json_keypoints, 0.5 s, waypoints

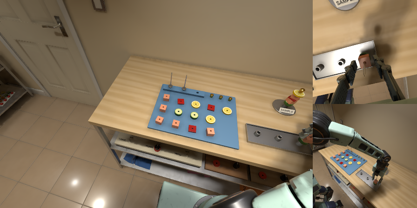R 454 -388 87, 1 0 -100, 3 -100 0, 50. Base. Camera -7 156 660, 60 18 -78, 28 -96 0
{"arm": {"points": [453.4, -387.9, 207.4, 453.3, -352.6, 87.5, 455.2, -422.6, 87.3]}, "base": [0.0, 0.0, 0.000]}

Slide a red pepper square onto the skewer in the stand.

{"arm": {"points": [454.8, -381.5, 273.4, 454.8, -346.1, 153.5, 456.7, -416.2, 153.4]}, "base": [-0.1, -0.1, 0.000]}
